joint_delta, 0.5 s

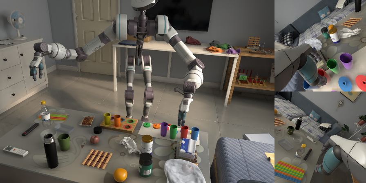R joints 19 51 47 89 60 -73 -16, 520 -852 354, 7 -1 -100, 96 -25 7, 27, tips 21 25 153, 22 90 154, 9 54 93. L joints 72 38 -45 80 47 -53 8, 864 252 160, 0 -1 -100, -94 35 0, 68, tips 21 -14 153, 30 -102 155, 6 -102 154. Torso joints 347. Camera 2145 -167 967, -91 7 -41, 6 100 3

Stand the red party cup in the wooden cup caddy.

Rt500500500i500500500m500499500 L500505509470514518478501t500500500i500500500m500500500
